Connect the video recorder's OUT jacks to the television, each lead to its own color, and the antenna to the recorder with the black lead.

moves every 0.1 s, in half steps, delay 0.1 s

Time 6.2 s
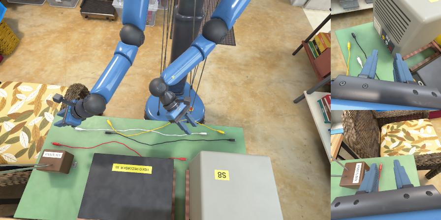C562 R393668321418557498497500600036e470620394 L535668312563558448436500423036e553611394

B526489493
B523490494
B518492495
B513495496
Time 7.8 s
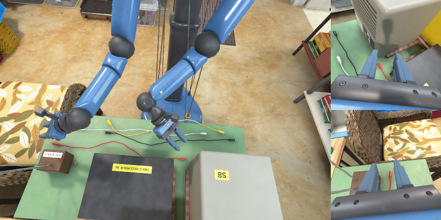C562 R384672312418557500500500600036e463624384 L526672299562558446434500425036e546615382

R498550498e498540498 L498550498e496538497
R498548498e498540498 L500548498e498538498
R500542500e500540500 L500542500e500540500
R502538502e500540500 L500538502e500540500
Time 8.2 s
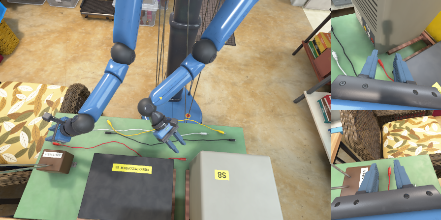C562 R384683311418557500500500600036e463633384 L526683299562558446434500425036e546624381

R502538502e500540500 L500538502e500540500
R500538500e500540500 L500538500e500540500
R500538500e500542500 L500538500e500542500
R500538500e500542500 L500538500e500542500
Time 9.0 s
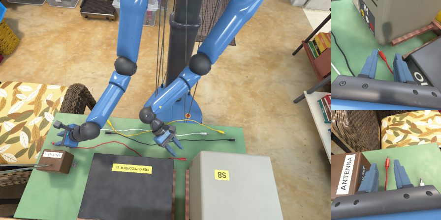C562 R384701312418557500500500600036e463651384 L526702299562558446434500425036e546642381

R500520500e502536502 L500520500e505538505
hold
hold
L502500502
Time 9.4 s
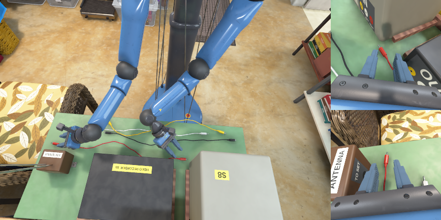C562 R384704311418557500500500600036e463656384 L526704299562558446434500425036e546647382

hold
hold
R490504499500490500484 L503504492500500500490
R480510497500480500500 L506510487
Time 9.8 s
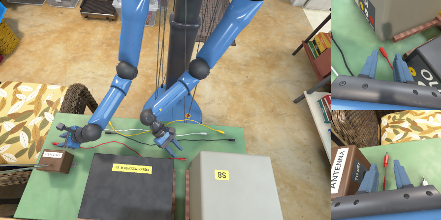C562 R384704311418557499499500600036e463656385 L526704299562558446434500425036e546647381

R476518497500476500500 L506516485
R476524497500478500500 L506522485
R480528497500486500500 L508526487
R484530498 L510528489
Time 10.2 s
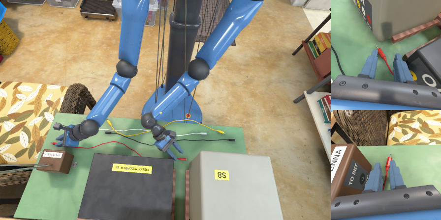C562 R378709311420557485482500598020e462657388 L528709295562557446434500424026e544643377

R492524497 L507524493
R498514498 L502516498
R500508500 L502510500
hold
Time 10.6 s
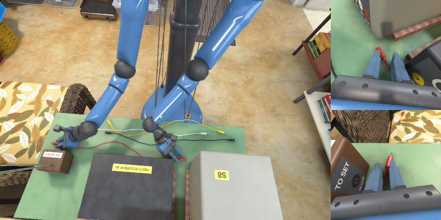C562 R377713310419557485482500598020e460656386 L529713294562558446434500425026e542639374

R500500502
R500500502500500500490 L500500502500500500484
R500500500
hold
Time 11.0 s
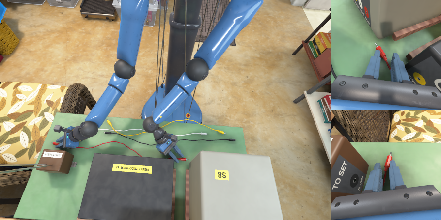C562 R377713310419557485482500598020e460656386 L529713294562558446434500425026e542639374

L500500500
hold
hold
hold
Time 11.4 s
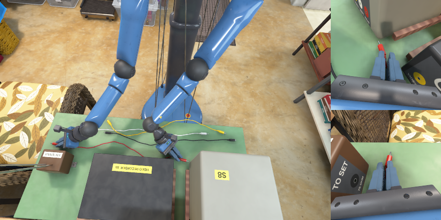C562 R377713310419557485482500598009e460656386 L529713294562558446434500425010e542639374

hold
hold
hold
R502500502 L502500502
hold
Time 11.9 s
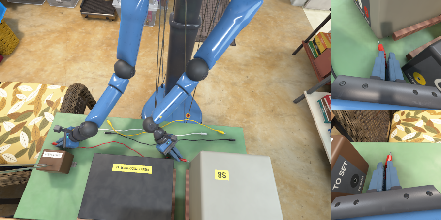C562 R377714310419557485482500598009e460656386 L529713294562558446434500425010e542639374

hold
hold
hold
hold
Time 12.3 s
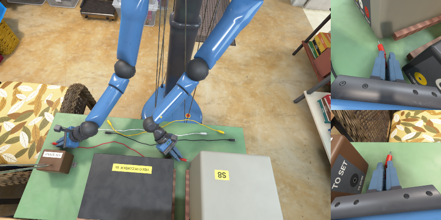C562 R377714310419557485482500598009e460656387 L529714294562558446434500425010e542640374

R498500502500500500491 L506498499
R497498504 L514496500500500500490
R497498504 L512498500
L504500501
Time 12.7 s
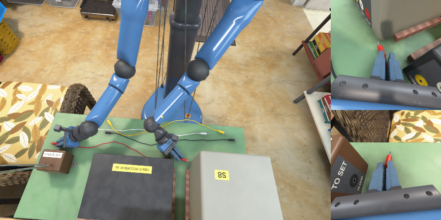C562 R376713311420557485482500598009e460657387 L531713294562558446434500425010e545643376

hold
hold
hold
hold
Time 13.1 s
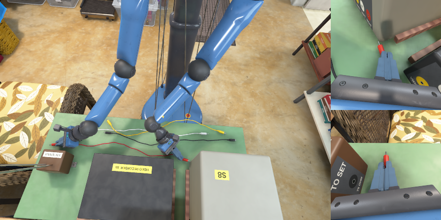C562 R376713311419557485482500598005e460656387 L531713294562557446434500425000e545643376

hold
hold
hold
L502494500500500500528
L502486498
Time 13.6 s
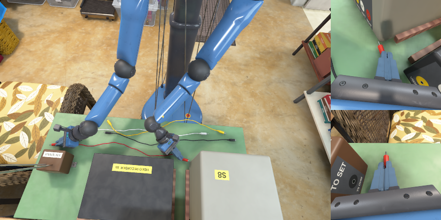C562 R376713311419557485482500598005e460656387 L531712294562557446434500424000e545643376

L507484497
L513486496500502500500
L515492494500506500500
L517498492500508500500
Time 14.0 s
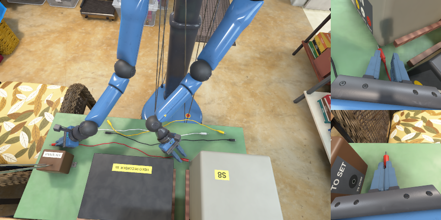C562 R376713311419557485482500598005e460656387 L533710293560558445432500426028e549647379

L515508494
L508514497
L504516499
L502514500
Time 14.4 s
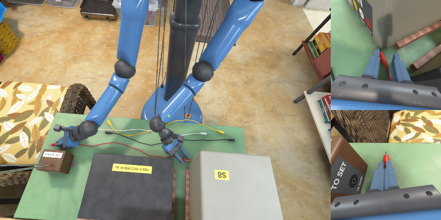C562 R376713311419557485482500598005e460656387 L535712292560558444431500427028e551648379

L503508508500492500500
L508502517500484500500
L509498520500478500500
L509500521500476500500
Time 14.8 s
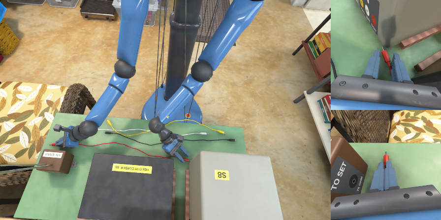C562 R376713311419557485482500598005e460657387 L537713295565558451440500420028e548645377

L504500513500484500500
hold
hold
hold
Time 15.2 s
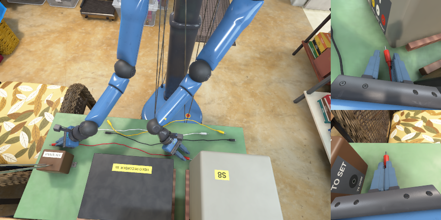C562 R376713311419557485482500598005e460657387 L537714297568557455445500416028e546642375

L500498500
hold
hold
R500500502500500500510
L506500499
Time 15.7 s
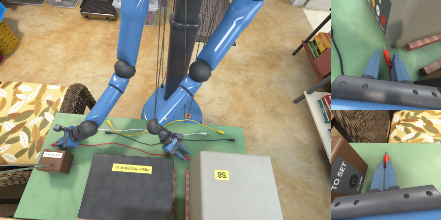C562 R376713311419557485482500598005e460657387 L537713297568558455445500416028e546643375

L513500496500500500472
R498500500
R496500497
R496500499 L500498500
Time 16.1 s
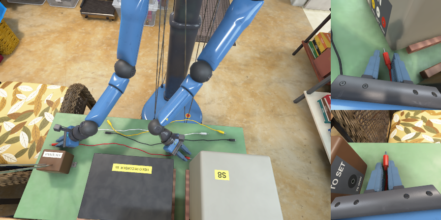C562 R376713311419557485482500598015e460656387 L539713296568558455445500416028e547644375

R498498500
R500498500500500500485
hold
R500500500
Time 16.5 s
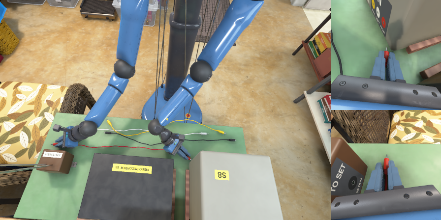C562 R376713311419557485482500598015e460656387 L539713296568558455445500416010e547644375

hold
hold
hold
hold
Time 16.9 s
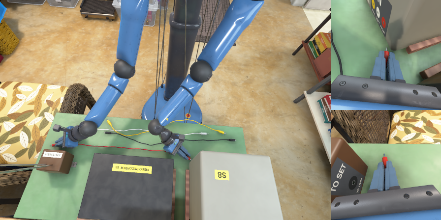C562 R376713311419557485482500598006e460656387 L539713296568558455445500416010e547644375

hold
R500488500 L502488500
R504474501 L502474500500502500500
R518468501500496502500 L501470504500504500500
R536468501500492502500 L501470508498508498500
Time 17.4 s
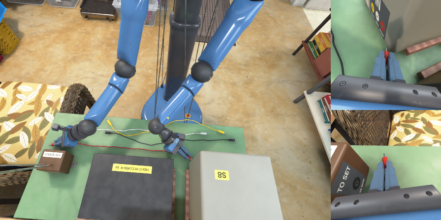C562 R377709311419557484480500598006e462658389 L539709296568558454444500417010e550648379

R555468500501486504500 L503470510498512498500
R571470498501482504500 L505472511500516500500
R583472500501480504500 L508474513502520500500
R593476499501478504500 L510476514502522500500
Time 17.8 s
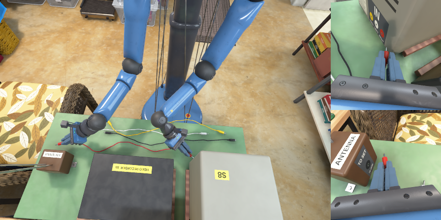C562 R393703310421555474468498595006e470663399 L540703299562558447434501425010e558655387

R599482500501474504500 L512482512502524500500
R603486500504472503500 L514486512502526500500
R605490499504470503500 L518490513502528502500
R607494497504468503500 L521494511502528502500
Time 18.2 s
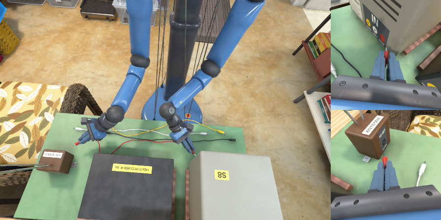C562 R415699310426554459449495586006e477666412 L543700302549560437421501439011e568662398

R609498497504466503500 L521496509502530500500
R609500497504464503500 L521500507502532500500
R607502497502462502500 L520502505502530502500
R610506495502462500500 L520502503500530502500
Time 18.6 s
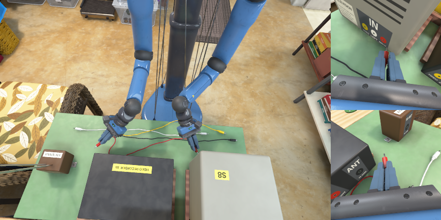C562 R443699310441554440426491566006e480667424 L548699303530561427407501462011e579665408

R610508491504462501500 L520504499500530500500
R611508489504464501500 L521506497500530500500
R609510489504464501500 L519508493498528502500
R607512489502462500500 L518508490496526501500
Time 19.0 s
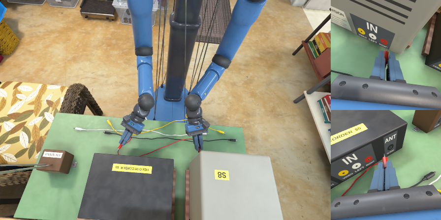C562 R464701308456555429412489546006e480666429 L552701302515561422402500481011e586666416

R601512488502464500500 L516508490496524499500
R593512487502466502500 L513510492498522500500
R585512488502468500500 L513512494498520500500
R574512488502472500500 L511512493496516499500
